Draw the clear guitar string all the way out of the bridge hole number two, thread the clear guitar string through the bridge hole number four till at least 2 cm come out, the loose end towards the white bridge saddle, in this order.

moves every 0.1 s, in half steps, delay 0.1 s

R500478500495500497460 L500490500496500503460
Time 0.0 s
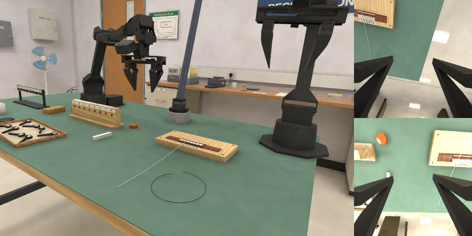C515 R471523435499600501588501453066 L557500366501600501588500453066

R501476494491498496460 L493494505498500502460
R499472486486494492460 L482502515499500504460
R503474469477486488460 L459514532501502504460
R506476452469476483460 L434530551505504505500
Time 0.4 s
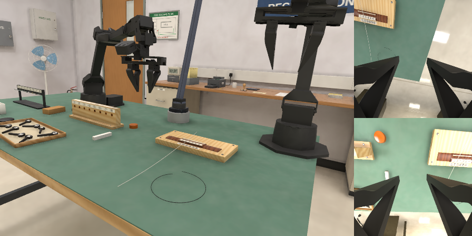C515 R471524434500600500589500455041 L555501367500600502588500453042

R512480431455466478463 L407544572507508505500
R517486414446456473500 L384560590509510506500
R520496407437450469500 L374576600511510506500
R521500405435448467500 L372586602512512508500
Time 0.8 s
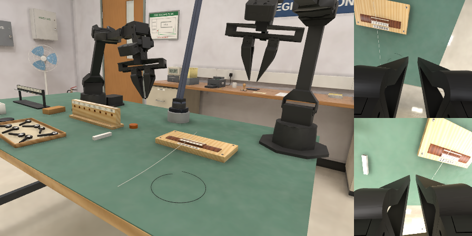C515 R474528424512598481596484477005 L541508378498600506587504451015

R520520411437446467500 L381594597512510508500
R521546417439446468500 L390602589512510508500
R519556425442448470500 L403606581512510508500
R516554432444452470500 L415610570512510508500
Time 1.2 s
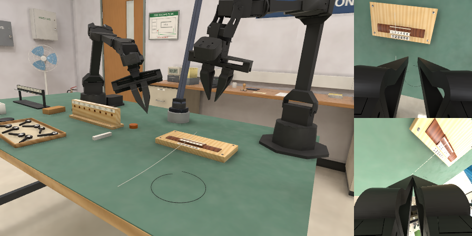C515 R478538410537584460593468519000 L522524393496599513584510446015

R512556441450458470500 L430608560512508508500
R505548450458466473500 L444600549510506508500
R503536461467476475500 L456582536509504506500
R504524475480484477500 L470560526507504505500
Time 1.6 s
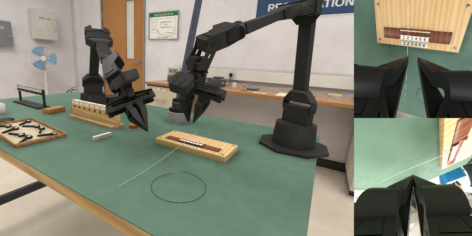C515 R480548402559566453578469554000 L511541402493598519581517443015

R505510485489490482500 L481538516
hold
hold
hold
